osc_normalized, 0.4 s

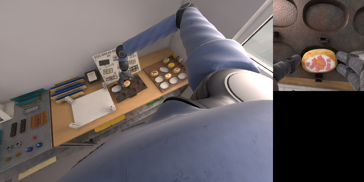R 643 -237 40, 0 0 -100, -4 100 0, 81, tips 0 -51 177, 15 50 178, -15 54 178. Base. Head -31 60. Camera 115 -41 848, 43 -25 -87, -51 -86 0

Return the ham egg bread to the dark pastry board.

[0.000, 0.000, 0.000, 0.000, 0.000, 0.000, 0.12, 0.000, 0.020, -0.006, 0.000, -0.022, -0.001, 0.000, -0.016, 0.000, 0.000, 0.000, 0.000, 0.000, 0.000]
